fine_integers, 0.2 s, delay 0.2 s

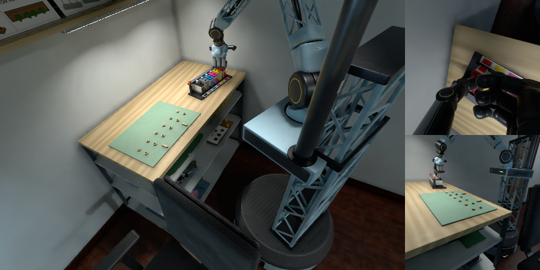R 778 -195 939, 21 -30 -93, -53 77 -37, 0, tips 0 0 175, 30 14 133, 0 15 132, -30 14 133. Base. Camera -237 684 1606, 60 -38 -70, -61 -79 -9
77811,-19491,93857,-8894,28470,-5396,0,0,-20,17517,3034,1380,13270,0,1462,13202,-3035,1404,13259,0,0,0

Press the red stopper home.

77756,-19410,94905,-8934,28536,-5292,0,0,43,17561,3034,1390,13303,0,1450,13186,-3034,1467,13295,7,0,3
